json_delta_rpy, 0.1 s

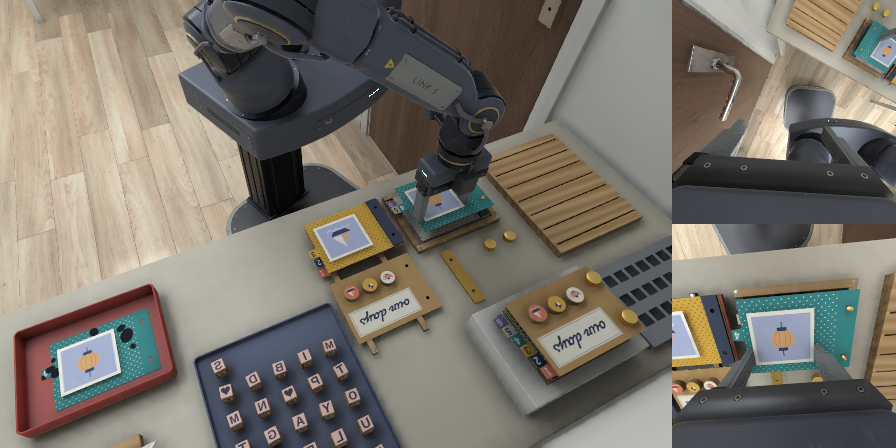R 471 -84 55, 1 -1 -100, 35 94 0, 83. L 273 270 355, 0 0 -100, 0 -100 0, 110. Base. Camera 677 -570 668, -41 42 -81, 71 70 1

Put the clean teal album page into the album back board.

{"right": {"position": {"x": -0.1, "y": 0.0, "z": -4.3}, "grip": 0.66}}
